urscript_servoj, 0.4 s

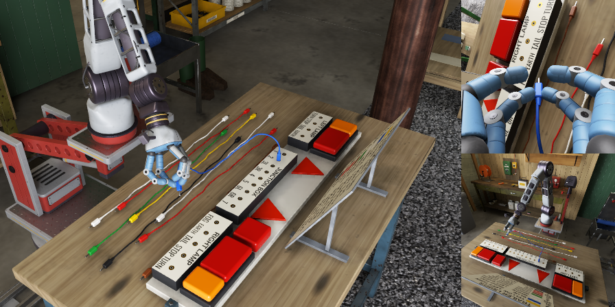R joints 24 9 131 57 -6 82, 793 -244 1000, 59 -36 -73, -81 -36 -47, 20, tips 18 -18 131, 18 18 131, -18 11 144, -18 -11 144. Torso joints 353. Base. Camera 1449 -960 1807, -45 67 -60, 83 56 1
servoj([0.4200, 0.1596, 2.2887, 0.9868, -0.1079, 1.4350])
rq_move(215)
set_thumb([0.018, -0.018, 0.131])
set_index([0.018, 0.018, 0.131])
set_middle([-0.018, 0.011, 0.144])
set_ring([-0.018, -0.011, 0.144])
set_torso([0.353])
set_base([0.000, 0.000, 0.0000])

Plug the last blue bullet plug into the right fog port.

servoj([0.5739, 0.3029, 1.8752, 0.7104, 0.6391, 1.3891])
rq_move(216)
set_middle([-0.018, -0.007, 0.134])
set_ring([-0.018, 0.008, 0.135])
set_base([0.000, 0.000, -0.0001])
